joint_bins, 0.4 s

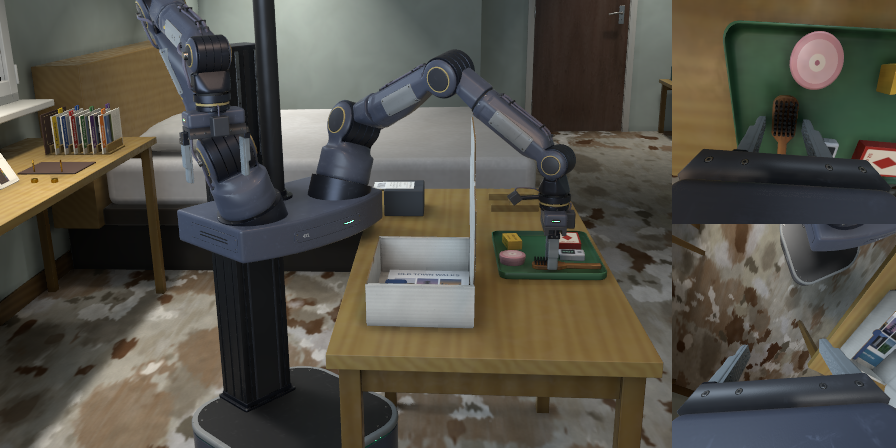R joints 22 -15 1 113 -19 75 0, 269 -372 294, 0 0 -100, 30 96 0, 100. L joints -8 65 -33 62 12 55 24, 613 265 24, -1 0 -100, -60 80 0, 52. Torso joints 479. Base. Camera 1513 -1222 643, -70 65 -30, 69 72 -4

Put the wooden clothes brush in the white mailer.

128 128 128 128 128 128 128 232 128 128 128 129 128 125 128 102 128 128 128 128
